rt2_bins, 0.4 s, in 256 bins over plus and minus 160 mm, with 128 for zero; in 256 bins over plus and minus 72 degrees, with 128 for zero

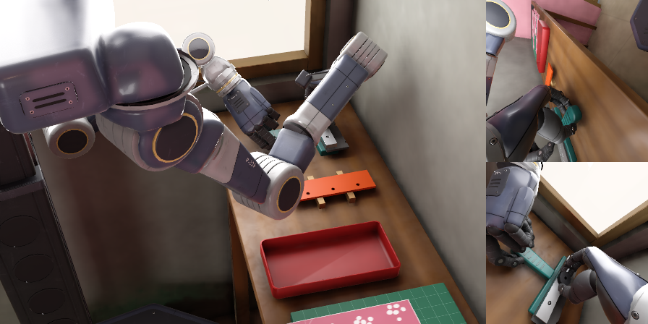R 507 96 849, 1 1 -100, 5 100 1, 20, tips 15 29 124, 25 64 125, 5 64 125, -10 42 56, -22 41 51. L 398 115 822, 64 2 -76, 10 99 11, 26, tips 15 -26 124, 24 -67 125, 6 -67 125, -10 -43 56, -22 -42 51. Base. Camera -40 -807 1638, 28 70 -66, 92 -40 -3

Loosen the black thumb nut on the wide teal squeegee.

0 128 128 127 127 129 119 187 126 105 135 130 141 131 128 140 132 128 128 128 128 128 128 128 128 128 128 128 128 223 128 128 128 128 128 128 128 128 128 128 128 128 128 128 128 128 128 128
